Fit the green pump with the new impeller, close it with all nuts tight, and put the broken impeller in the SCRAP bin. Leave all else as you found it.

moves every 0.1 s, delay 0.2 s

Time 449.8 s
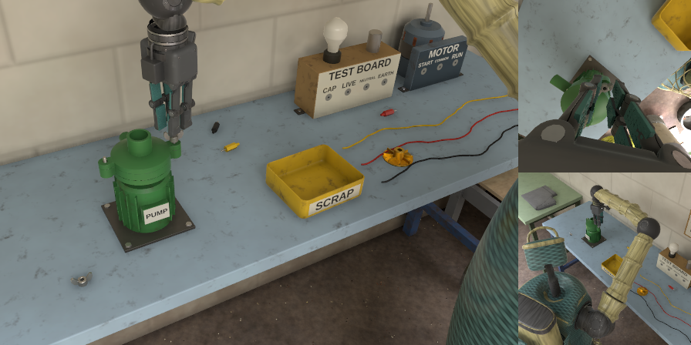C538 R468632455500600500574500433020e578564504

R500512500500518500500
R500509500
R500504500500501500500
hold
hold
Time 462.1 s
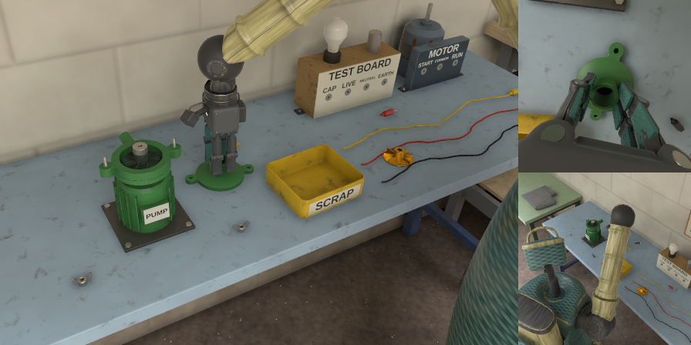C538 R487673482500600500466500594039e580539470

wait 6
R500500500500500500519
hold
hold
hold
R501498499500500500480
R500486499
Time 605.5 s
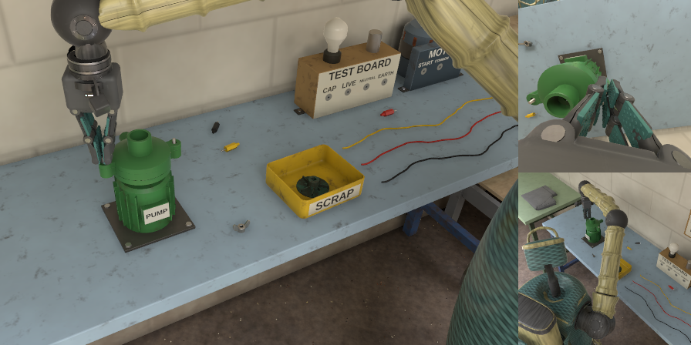C538 R440637438500600500400500495006e556563468

R500499500501524500500e502494493
R501499500501524500500
R500500500500524500500
R501500500500524500500
R501500500500524500500
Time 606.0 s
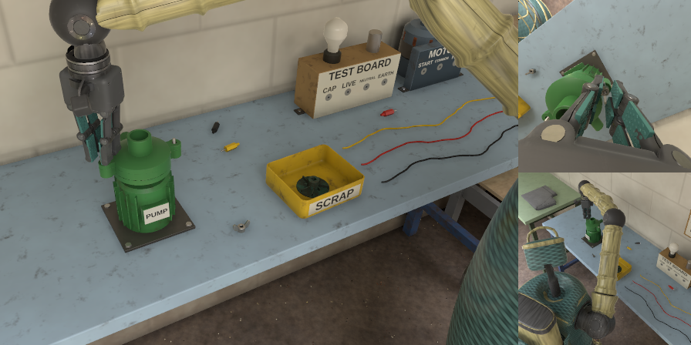C538 R440637439500600500405500530016e557560465

R500500500500523500500
R500500500500523500500e501497491
R500500500500524500500
R500500500500523500500
R500500500500523500500
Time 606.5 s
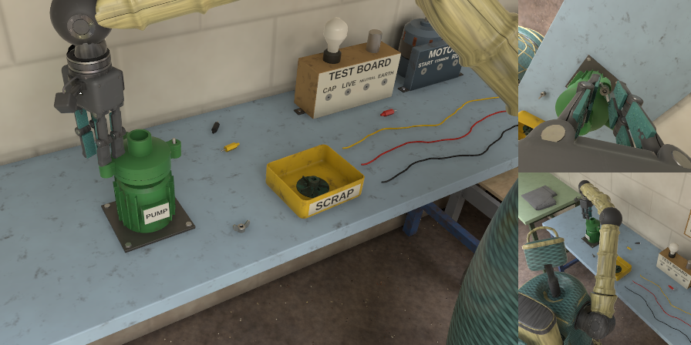C538 R440637439500600500421500561026e557558460

R500501500500523500500e501496491
R500501500500523500500
R500501500500523500500
R500501500501522500500
R499501500500520500500e500498492
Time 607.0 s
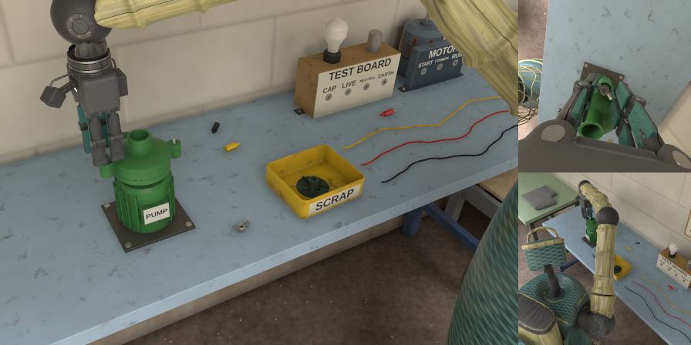C538 R440637439500600500449500586032e558556456

R496501505501513501500
R495502511
R498501510
hold
R500499497
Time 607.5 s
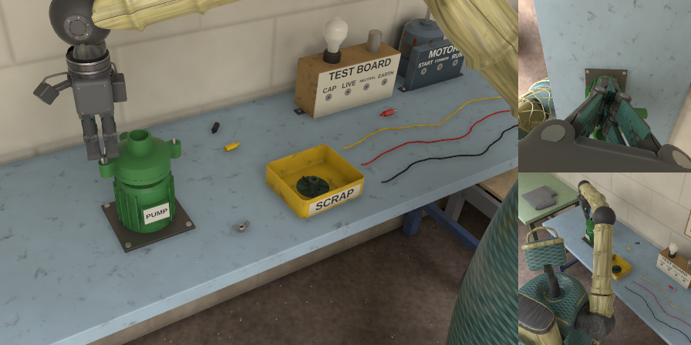C538 R440637439500600499473501596000e558555452

hold
hold
hold
R500496500500500500530
R500492500
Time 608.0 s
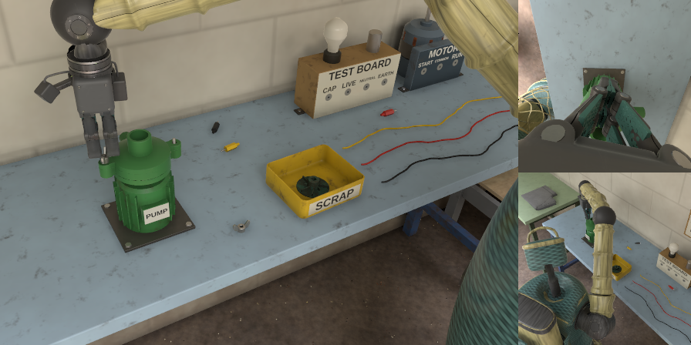C538 R440637439500600500473500596000e558554452

R500490499500497500500
R501490497500491500500
R501494499500473500500
R500498500500455500500e498508521
R500500501500447500500
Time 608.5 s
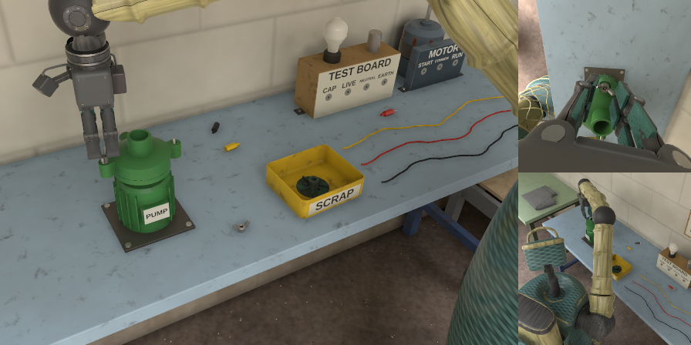C538 R440633438500600500468500595030e559554452

R500501501500446500500e496513524
R500500499500446500500
R500501500500449500494e496513520
R500505501500466500500
R500510500500484500500
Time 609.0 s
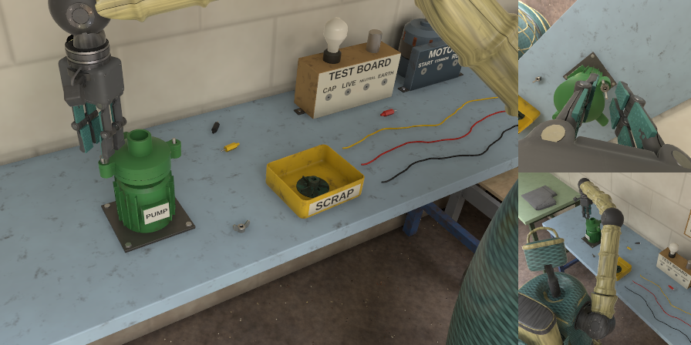C538 R440633438500600500404500528030e558559463

R500510499
R500507500
hold
R500500500500500500500
hold
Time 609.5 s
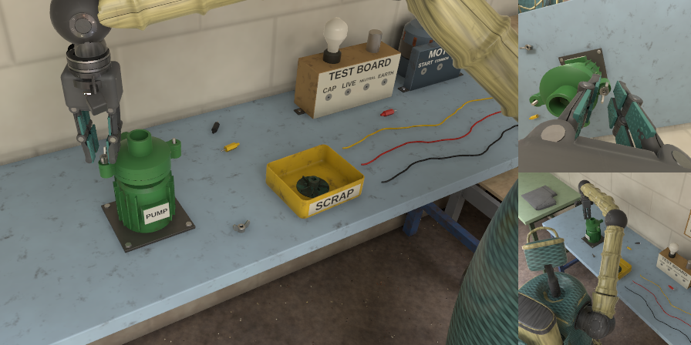C538 R440637438500600500400500496024e557562468

hold
R501500500500500500476
hold
hold
hold
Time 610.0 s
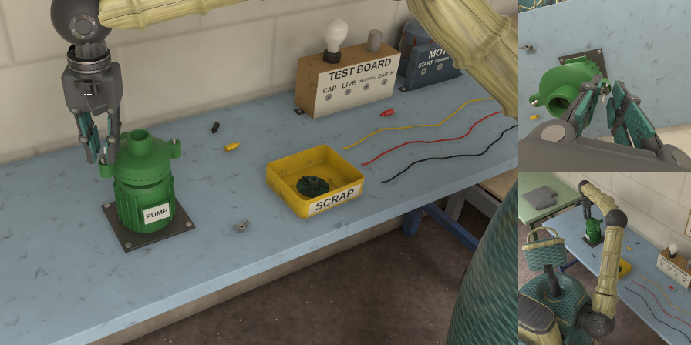C538 R440637438500600500400500495010e557562468

R500500500500501500500
hold
hold
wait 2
R500499500500503500514
R500498500500502500540
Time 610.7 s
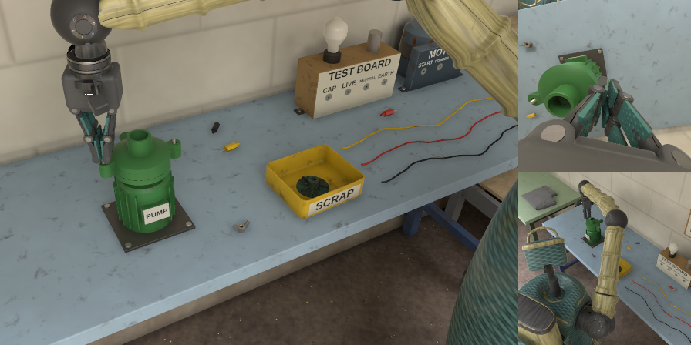C538 R440637438500600500400500492003e557562468

R501490500500501500540
R503481500500498500521
R508479500500494500500
R514482501500491500500
R520486502500488500500
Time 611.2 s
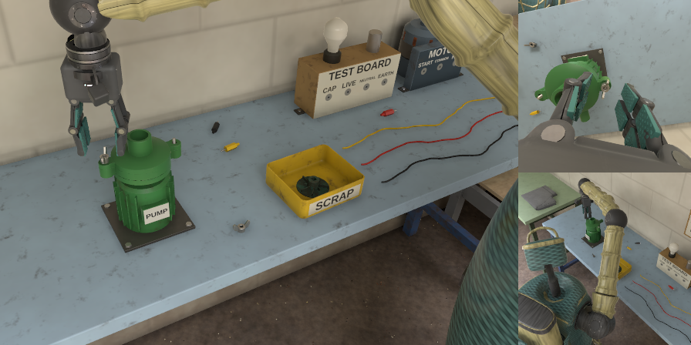C538 R441632438500600500400500491049e558561467

R527490501500485500500e520487520
R534494501500480500500e524487526
R540497502500475500500e528487529
R545500502500470499500e530489533
R547503503500467499500e529493535
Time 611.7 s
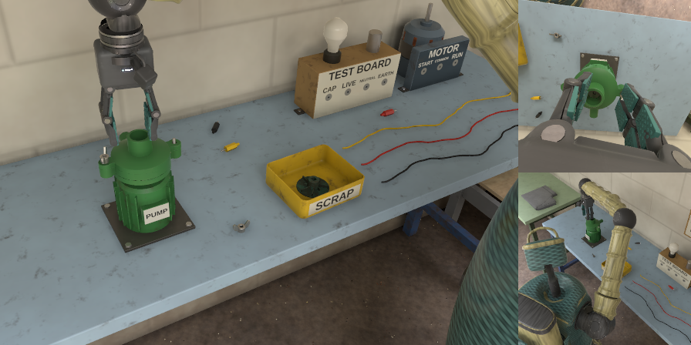C538 R455626439499600500408499461050e568553476

R542505503500469499500e526498533
R536506502500472499500e521502529
R530509501500475499500e516504525
R528511501500477499500e514506524
R526514501500477499500e512508523
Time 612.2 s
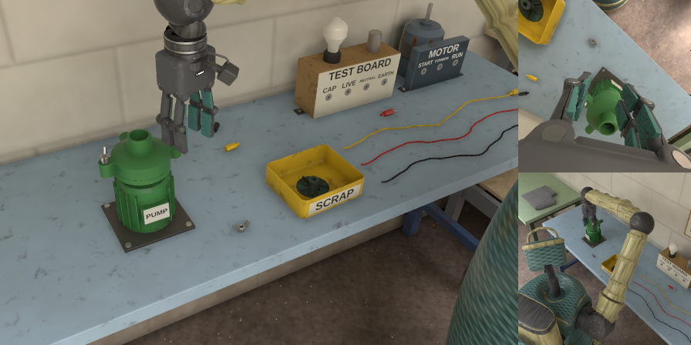C538 R478628440499600500443500418050e584550493

R525516501500477500500e510510522
R522520502500477500500e508512521
R521523501500477499500e505515520
R518526501500477499500e501517519
R515529501500477500500e499518518
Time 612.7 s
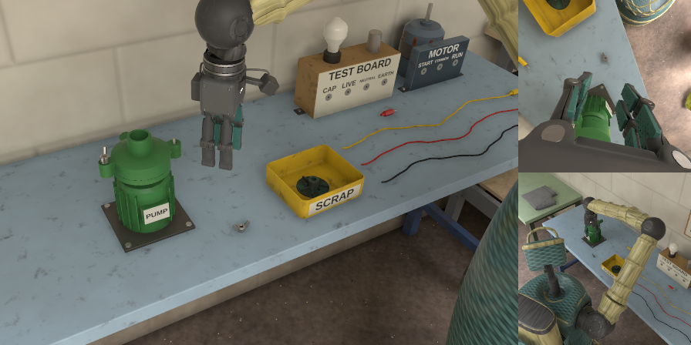C538 R492637440499600500484500401050e590554505

R512529501500478500500e497518516
R510531500500479499500e495519513
R508533500500480500500e493520512
R506533500500481500500e492521511
R504530500500484500500e491519508
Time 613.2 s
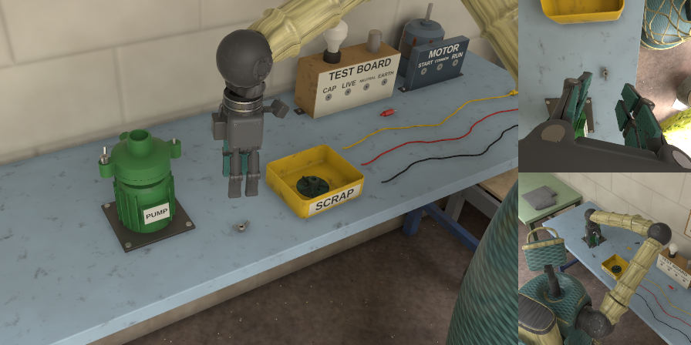C538 R499654441500600500526500403050e590564514

R501527500500487500500e491517506
R500520500500492500500e493512503
R501513500500497500500e496507501
R501506499e498503500
hold
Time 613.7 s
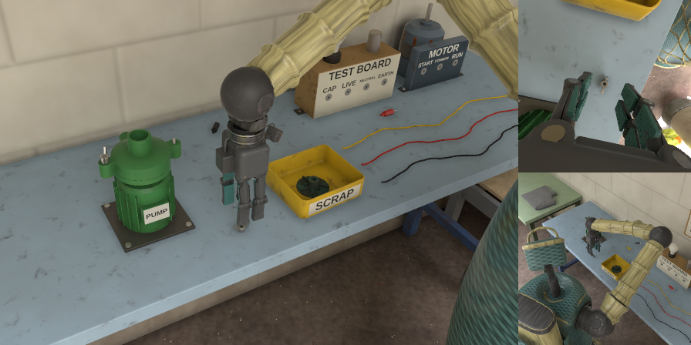C538 R501668441500600500548500412050e586574519

R499500500
hold
hold
hold
R500507500501500500470
R500514500
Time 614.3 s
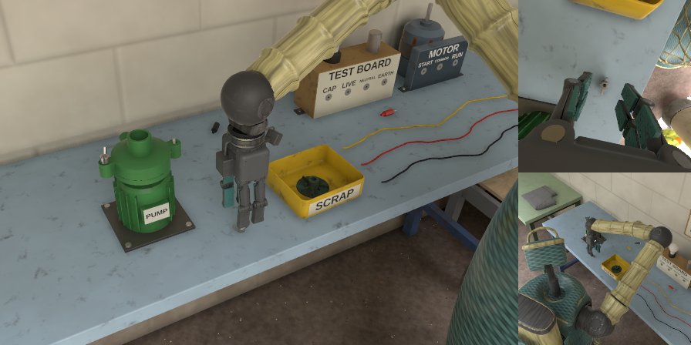C538 R501669441500600500548500412050e585574519

R500515499500500500500
R500511500
R500508500e497507503
R500506500
R500504500
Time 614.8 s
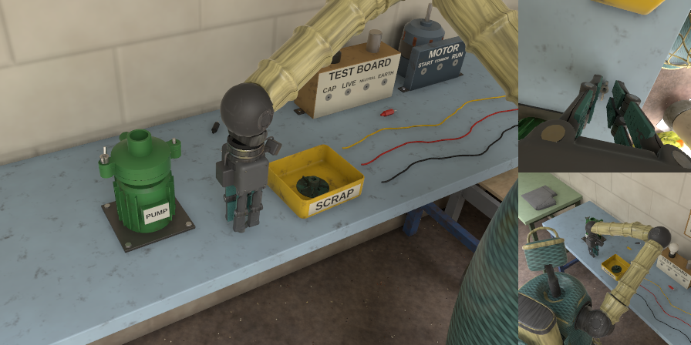C538 R501675441500600500548500412020e584576518

hold
hold
R500499500500500500480
hold
hold
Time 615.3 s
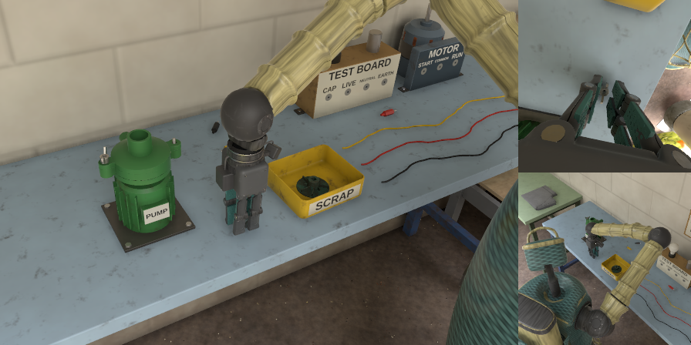C538 R500677441500600500548500412020e583577519

hold
hold
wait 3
R500485500500490500500
R499470500500478500500
R499461500500466500500e508501507
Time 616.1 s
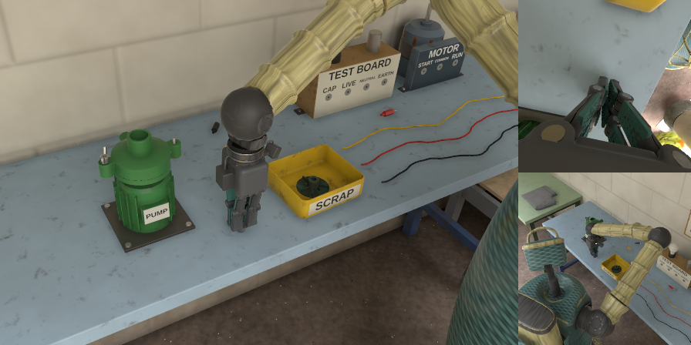C538 R500676441500600500548500412003e583577519

R498461501501456500500e505507509
R496463502501451499500e503508508
R494465502500451499500e500508505
R493467502500451500500e498510504
R492469503500450500500e497510504
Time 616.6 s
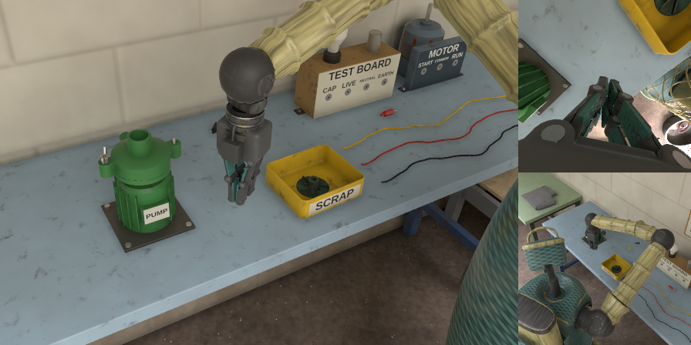C538 R499657441500600500593500462003e587578522

R490472504501452500500e494510502
R488475504501455500500e492510500
R486479505501457500500e491510499
R485481506500458500500e490510498
R483483506500459500500e489511497
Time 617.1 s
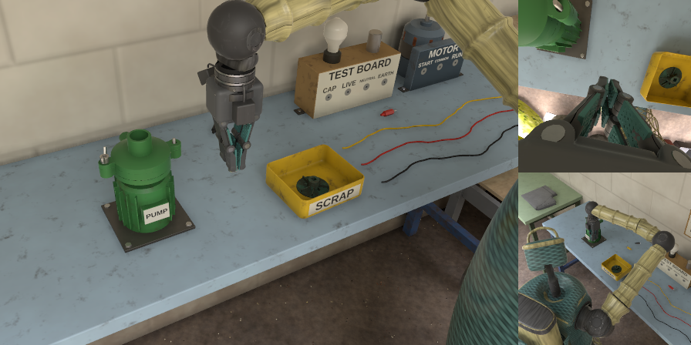C538 R494641443500600500587500550003e584583524

R480486507501460500500e487511495
R476489509501459500500e485512494
R473491511500457500500e484513493
R471493512500457500500e483514492
R470496511500458501500e483513491
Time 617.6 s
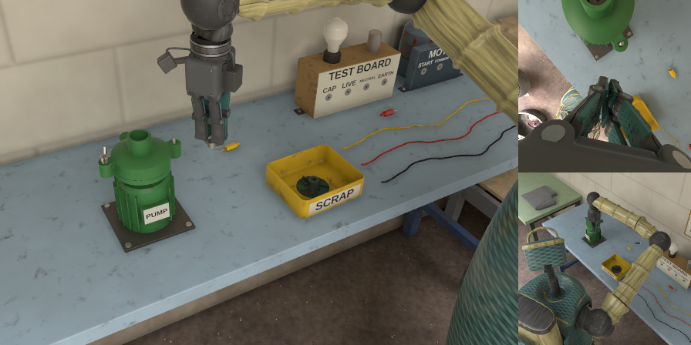C538 R484632447500600500526500597003e578590522

R473500510501465501500e485511491
R479505508501474501500e488513494
R487509505501483501500e488525499
R495511502500490500500e486538502
R499508501500495500500e491528502
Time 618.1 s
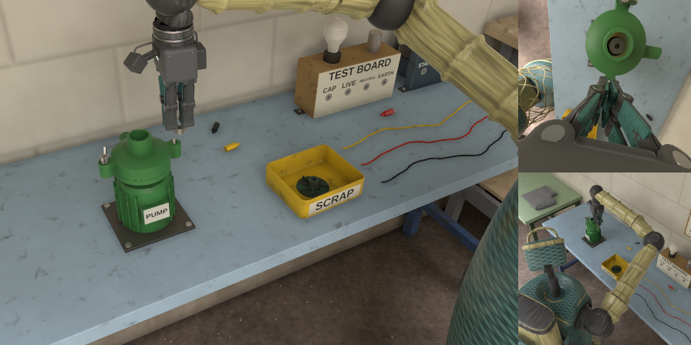C538 R469631454500600500458500591003e569597518

R500503500
hold
hold
hold
hold
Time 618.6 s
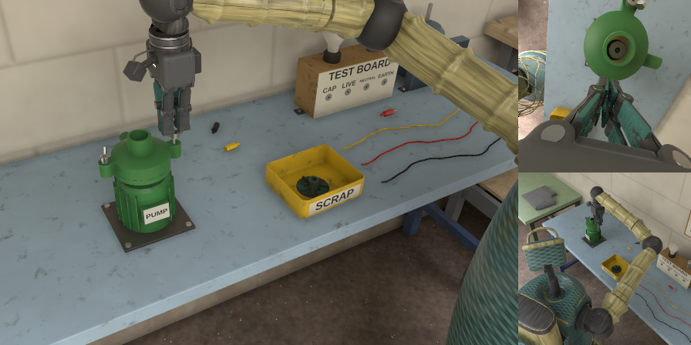C538 R468633454500600500450500586003e565607519

R500503500
R500507500
R500507500
R499508500500503499500
R499508500500522499500e499502500
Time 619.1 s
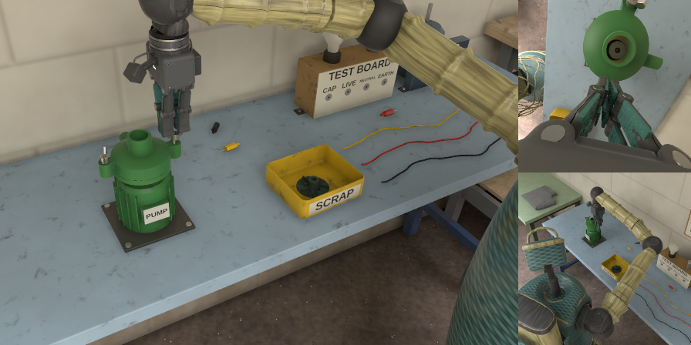C538 R468634454499600500450500586003e566608519

R499508500500542499500e502498501
R500508500500551500500e502497501
R501507501500553499500e503495501
R501503500499552499500e503491500
R501503499500552499500e503490499
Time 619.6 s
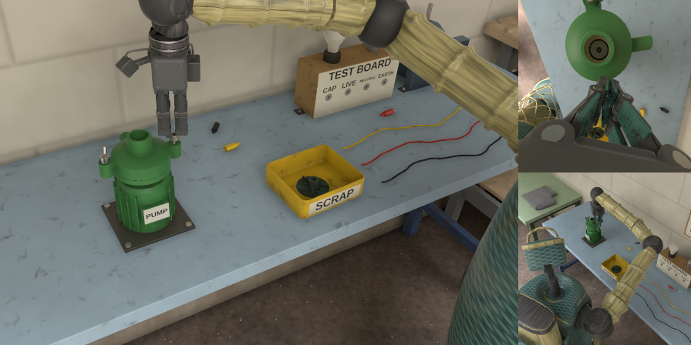C538 R468635454499600500499500600003e566606519

R501503499500553499500e503491499
R501503499499553499500
R501503499499553499500e504490499
R501503499499553499500e503492499
R501503499499552499500e503491499
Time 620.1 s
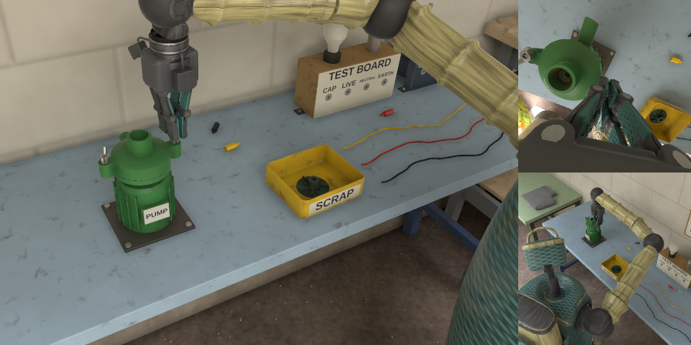C538 R468636455499600500583501556003e568600518

R501503499499552499500e504489499
R501502499499553499500e504489498
R501502499499553500500
R501502499499552500500e505488498
R500502500499553500500e504490499
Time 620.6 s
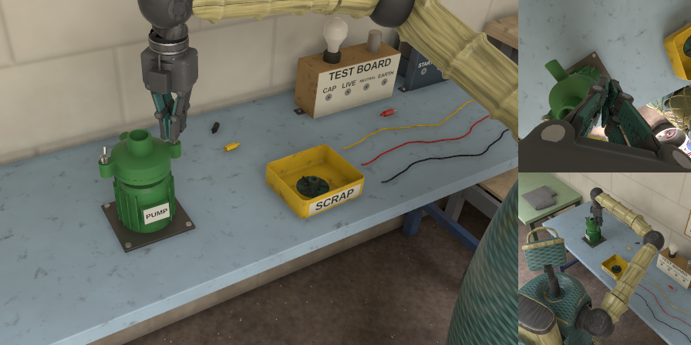C538 R468636455500600501592500461003e570594517

R500502500499553500500
R500502500499553501500e506485497
R500502500499553501500e506487497
R500502500500552501500e506486496
R500502500500552501500
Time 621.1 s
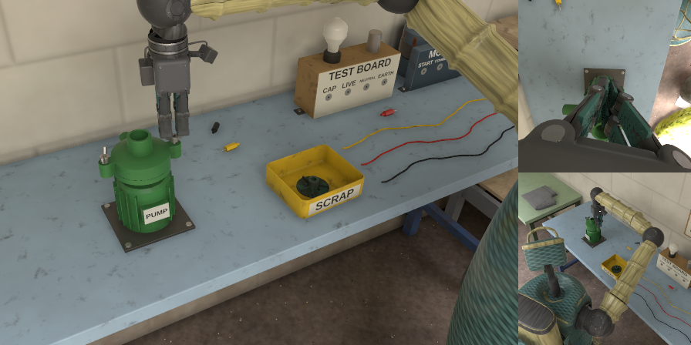C538 R468636455501600500518500402003e572586515

R500502500500553501500e506483494
R500502500500553501500
R500502501501552500500e505482492
R500502501501553500500
R500502501500554500500e505480489
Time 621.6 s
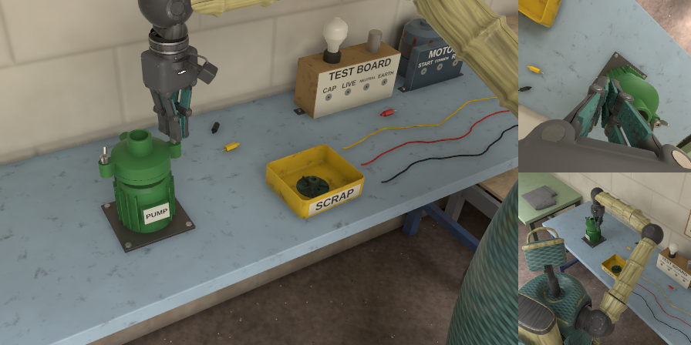C538 R468636455500600499428499431003e575576511

R501502501500555500500e505481488
R501502501500555499500e505480486
R501502501500555499500e505479484
R501501501500555499500e505479483
R501501501500547500500
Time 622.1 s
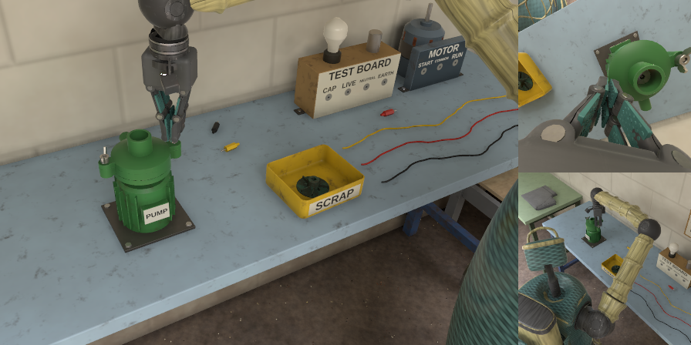C538 R468636455499600500403500525003e578566505

R501501500500532500500
R501502500500522500500
R502502499500518499500e506471468
R502502499500518499500e508456444
R502502498501518500500e507456433
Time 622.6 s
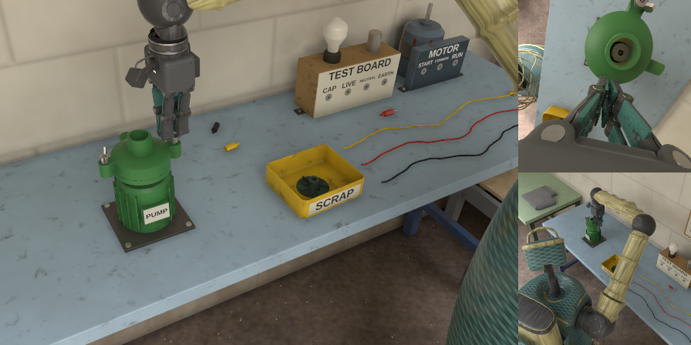C538 R468636455500600500446500584003e579556496

R502502499501516500500e504467439
hold
Re500495487
R502501499500501499500
hold
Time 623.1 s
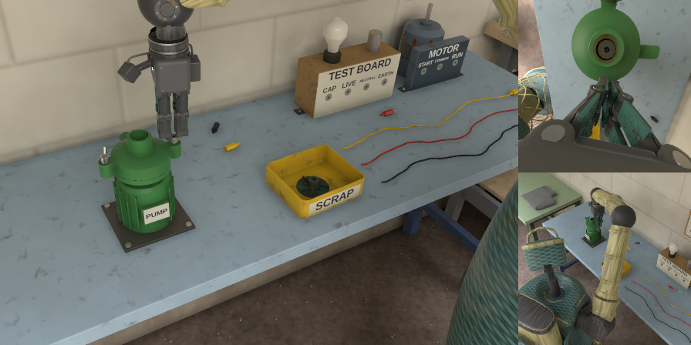C538 R468636455499600500471500596003e582539470

hold
R502501499500499499514e499499496
R502499499500498499500e500496491
R501493499500491500500e502494487
R500487500500481500500e503493488
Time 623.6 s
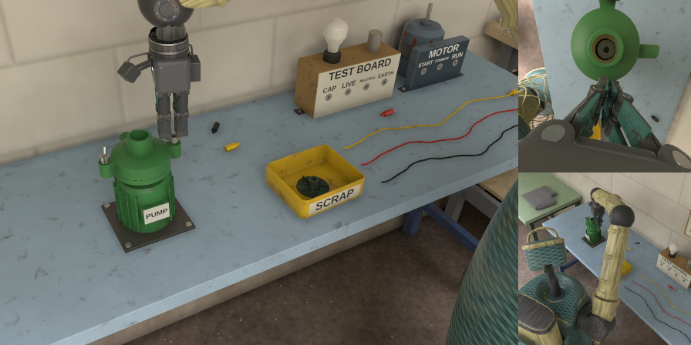C538 R468636455500600500472500596006e582538468

R500490500500465500500
R500496499500450500500
R500501501500444500500e499516536
R500500501501443500500e498519538
R500499500501444500500
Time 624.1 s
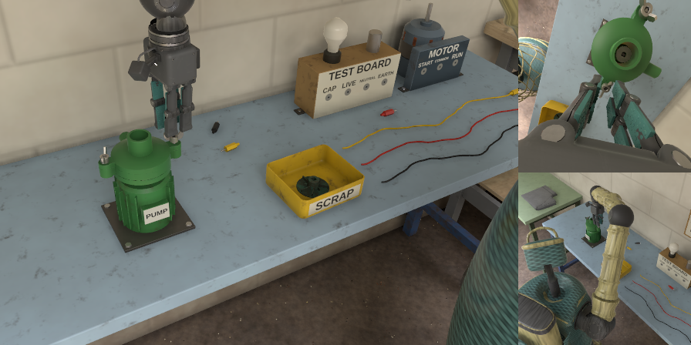C538 R468632455500600500428500570020e583538470

R500500500500444500500e496521533
R500501500500443500500
R500501501500443500500e495523530
R500500500500443500500
R500500500501444500500e494523524
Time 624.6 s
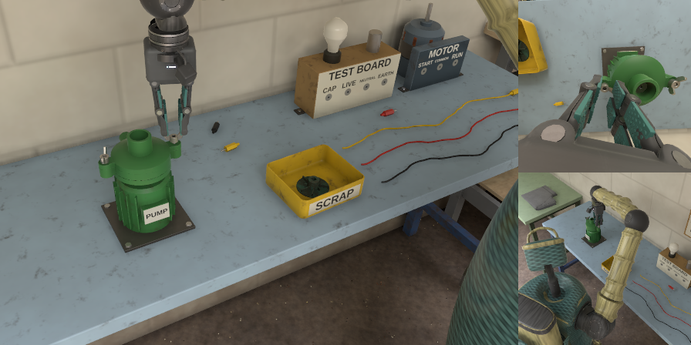C538 R468632455500600500405500469020e582548488

R500500500501445500500
R500501500500446500500e494523520
R500501500500446499500
R500501500501446500500e494522516
R500500500500446500500
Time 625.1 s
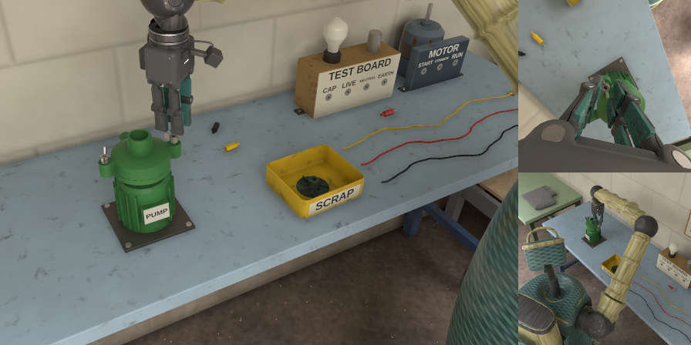C538 R468632455499600500480500402020e579561501

R501500500500446500500e494522514
R500500500501446500500
R500500500501446500500e494520511
R500500499500447500500
R500501500500448500500e494519509
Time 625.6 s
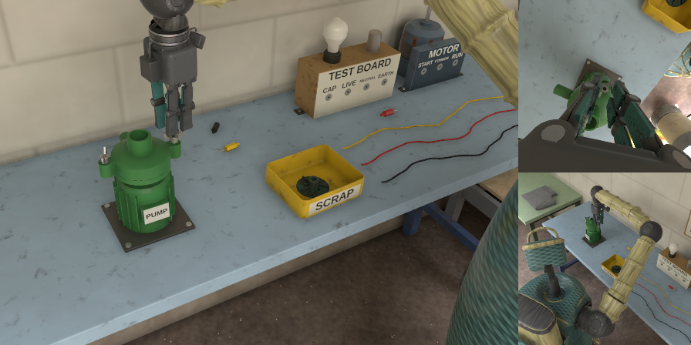C538 R468632455500600500574500433020e576572509

R500500500500448500500
R500500500501448500500e494518507
R500500500501449500500
R500501500500448500500e494517505
R500500499500448500500
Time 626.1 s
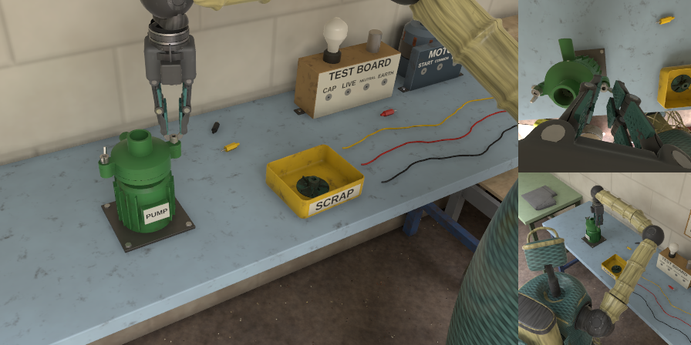C538 R468632455500600500597500526020e574582514

R500500500500449500500e494516504
R500500500501449500500
R500501500501449500500e494515503
R501500499500448500500
R500505500500459499500e496514503
